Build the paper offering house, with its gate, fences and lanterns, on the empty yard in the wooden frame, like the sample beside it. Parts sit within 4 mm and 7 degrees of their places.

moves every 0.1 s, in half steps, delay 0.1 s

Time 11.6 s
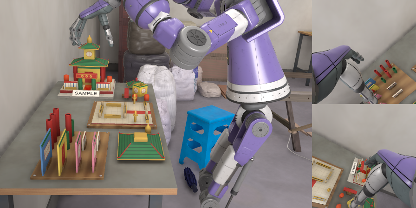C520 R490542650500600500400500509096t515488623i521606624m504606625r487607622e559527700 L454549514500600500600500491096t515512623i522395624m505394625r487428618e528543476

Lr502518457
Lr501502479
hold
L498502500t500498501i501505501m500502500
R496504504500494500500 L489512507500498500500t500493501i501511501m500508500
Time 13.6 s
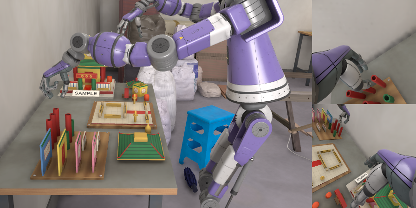C520 R473565669500600499418499443096t515488623i521606624m504606625r487607622e561535700 L415605538501600500600499508029t515475624i523432625m506431625r490460565e511555516

R500500500 L496536500i500498500m500499500
hold
hold
hold
L500516502t500497500i500501500m500502500
L500532502t500494500i500504500m500505500
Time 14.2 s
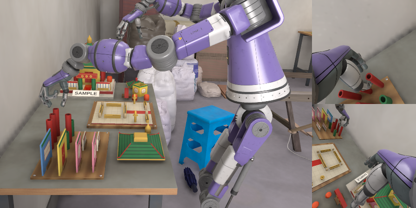C520 R473565669500600500418499443096t515488623i521606624m504606625r487607622e562535700 L414612539500600500600500508033t515477625i523429625m506429625r490460566e510556520

L500538502
L500532500t500495500i500504500m500505500
L500522502t500495500i500504500m500505500
L500514500i500504500m500505500
Lt500495500i500504500m500505500
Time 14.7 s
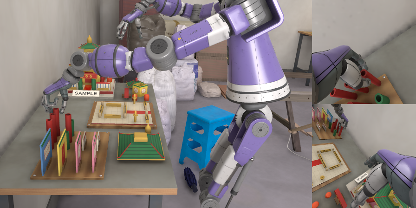C520 R473565669500600500418499443096t515488623i521606624m504606625r487607622e562535700 L414619539500600500600500508020t515470625i524434625m506436625r490460566e510557524

Lt499500500i500504500m501500500
Lt500498499i500499500m500501499
Lt500493498i500501500m500502499r500500499
Lt501490497i500502499m500504498r500500497
Lt501492498i499504499m500504499
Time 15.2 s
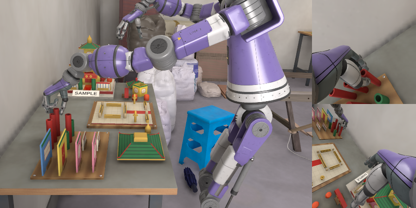C520 R473565669500600500418499443096t515488623i521606624m504606625r487607622e562535700 L414620539500600500600500508016t515468625i524436625m506438625r490460566e510557524

L500496500r500500497
L500482500r500500497
L503464506t500493498
L511452531500506500500i500505499r500500497
L522452562500512500500t500492498r500500497e507508483
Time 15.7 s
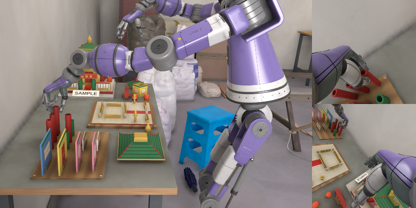C520 R473565669500600500418499443096t515488623i521606624m504606625r487607622e562535700 L414617539500600500600500509014t516467624i523436625m506439625r490460561e510557522

L532466588500516500500
L537484599500518498500m500504499r500499498
L540492607500520498500
L537492605500518500500
L537492603500518500500t501492498m499504498r500499499
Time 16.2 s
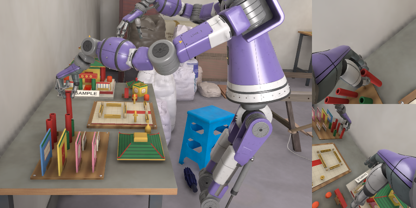C520 R473565669500600500418499443096t515488623i521606624m504606625r487607622e562535700 L422609561500600500600500495014t515467624i524437625m507439626r490459558e512561523

L537492603500518500500
L539492605500520500500
L540492607500520500500r499499499e500498544
L539492605502520498500e498494548
L537490603502518500500e499492552
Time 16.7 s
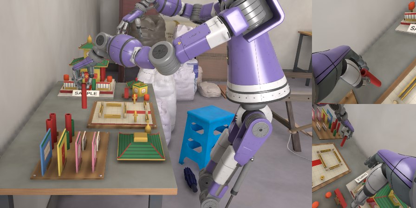C520 R473565669500600500418499443096t515488623i521606624m504606625r487607622e562535700 L432607587500600500598500479014t516467624i524437625m506440625r490458556e513563533

L537494603500518500500e501492558
L537492605500518500500e497482556
L537496605500520500500e493470553
L534504593500518500500e490464547
L524520564500512500500e493472535
